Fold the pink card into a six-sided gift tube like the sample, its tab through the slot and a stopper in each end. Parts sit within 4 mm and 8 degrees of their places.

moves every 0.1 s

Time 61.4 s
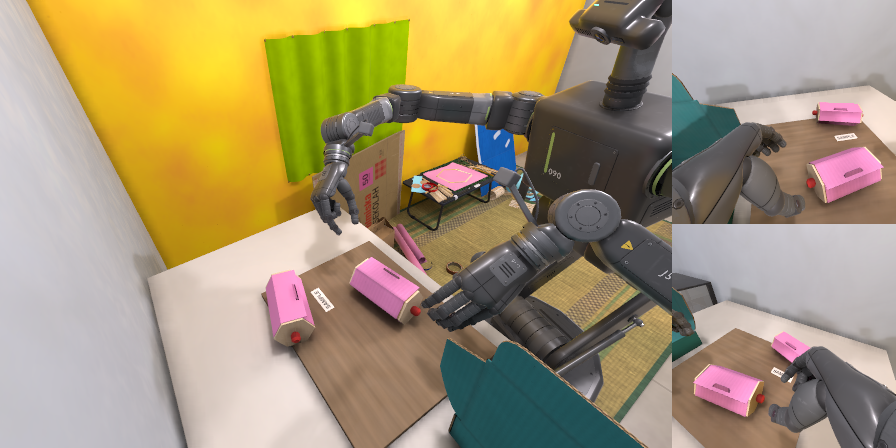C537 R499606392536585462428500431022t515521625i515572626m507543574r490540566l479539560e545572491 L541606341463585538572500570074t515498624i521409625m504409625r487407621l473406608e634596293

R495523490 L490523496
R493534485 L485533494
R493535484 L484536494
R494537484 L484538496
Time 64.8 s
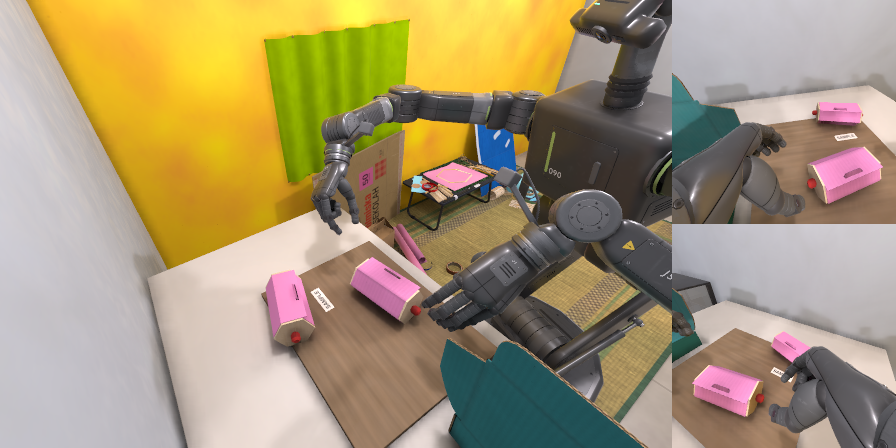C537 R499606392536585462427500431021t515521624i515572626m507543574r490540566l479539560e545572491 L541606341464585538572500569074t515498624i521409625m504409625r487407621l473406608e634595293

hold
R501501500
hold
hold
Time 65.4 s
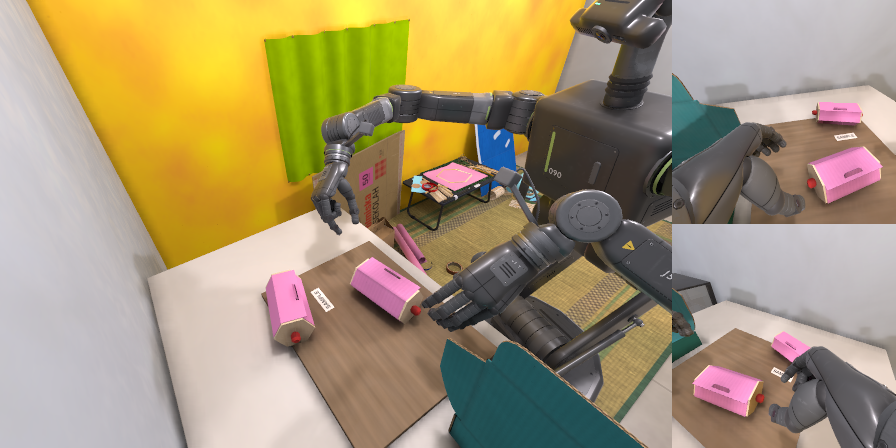C537 R499606392536585461427500431021t515521624i515572626m507543574r490540566l479539560e545572491 L541606341464585538572500569074t515498624i521409625m504409625r487407621l473406608e634596293

done
